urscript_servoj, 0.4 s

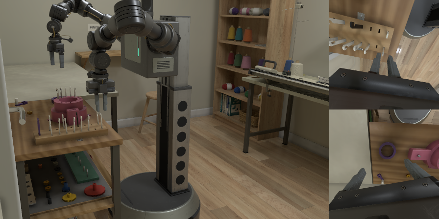R joints 130 44 -126 120 -71 21 146, 457 -328 220, 0 0 -100, -24 97 0, 110. L joints 116 42 -125 134 -64 2 -95, 397 286 118, 0 0 -100, -100 3 0, 20. Torso joints 683. Base. Camera 807 1631 531, -45 -85 -29, -88 47 2
servoj([2.2718, 0.7679, -2.2050, 2.0858, -1.2347, 0.3638, 2.5552]) # right
rq_move(0) # right
servoj([2.0207, 0.7297, -2.1833, 2.3343, -1.1253, 0.0395, -1.6650]) # left
rq_move(209) # left
set_torso([0.683])
set_base([0.000, 0.000, 0.0000])

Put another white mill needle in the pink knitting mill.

servoj([2.2747, 0.7671, -2.2040, 2.0872, -1.2363, 0.3659, 2.5569]) # right
servoj([1.9224, 0.7279, -2.1969, 2.2980, -1.1110, -0.0484, -1.6937]) # left
set_torso([0.682])
set_base([0.000, 0.000, -0.0004])
